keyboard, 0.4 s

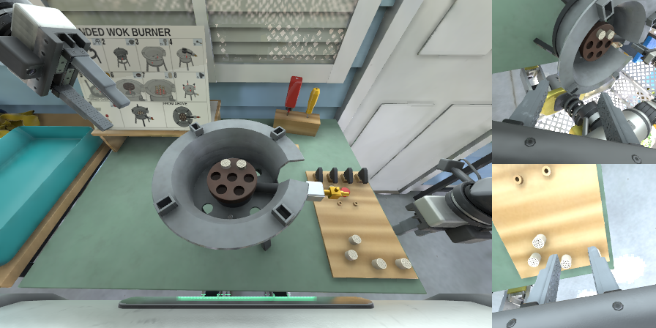R 368 381 110, -1 100 0, 100 1 -2, 36. L -225 161 234, 59 73 -33, 78 -63 0, 62. Base. Head 0 52. Camera 495, 0 79 61, 100 0 0

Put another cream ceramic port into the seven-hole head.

R> d25 f49 s46
